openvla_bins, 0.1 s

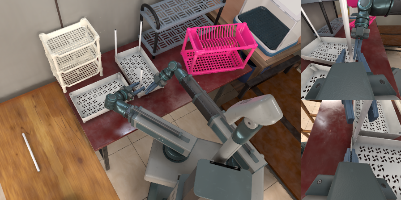R -23 -50 1691, -69 60 40, -48 -80 36, 2. L -60 -82 1603, 61 -38 69, 72 62 -30, 34. Camera 2214, 9 -51 -85

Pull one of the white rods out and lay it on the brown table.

128 128 128 128 128 128 1 128 128 128 128 128 128 0
